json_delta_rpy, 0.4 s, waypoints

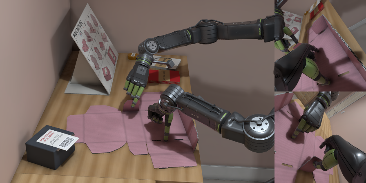R 645 -65 70, 32 20 -93, 12 96 25, 33, tips 15 14 124, 15 79 125, 6 43 74, -10 40 66, -21 39 60. L 549 36 13, 8 0 -100, -12 99 -1, 72, tips 15 13 122, 15 -103 124, 6 -44 75, -10 -40 66, -22 -39 60. Base. Camera 748 1318 872, -7 -87 -48, -100 7 3

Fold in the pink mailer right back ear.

{"right": {"position": {"x": -0.9, "y": 33.5, "z": -37.9}, "rotation": {"roll": -1.8, "pitch": 0.3, "yaw": -0.1}, "grip": 0.33, "thumb": {"thumb_x": 0.4, "thumb_y": 1.0, "thumb_z": 0.0}, "index": {"index_x": 0.3, "index_y": 0.6, "index_z": 0.3}, "middle": {"middle_x": 0.0, "middle_y": 0.3, "middle_z": -0.4}, "ring": {"ring_x": 0.0, "ring_y": -0.1, "ring_z": -0.3}, "little": {"little_x": 0.2, "little_y": 0.0, "little_z": 0.1}}, "left": {"position": {"x": -1.1, "y": 3.3, "z": -14.2}, "rotation": {"roll": 0.3, "pitch": 0.3, "yaw": -0.1}, "grip": 0.59, "thumb": {"thumb_x": -1.0, "thumb_y": -6.0, "thumb_z": 1.2}, "index": {"index_x": 0.0, "index_y": 12.0, "index_z": 3.0}, "middle": {"middle_x": 0.0, "middle_y": 0.0, "middle_z": -0.1}, "ring": {"ring_x": -0.1, "ring_y": -0.3, "ring_z": 0.4}, "little": {"little_x": 0.1, "little_y": 0.2, "little_z": 0.5}}, "base": {"forward": 0.0, "left": 0.1, "turn_left": 0.0}}
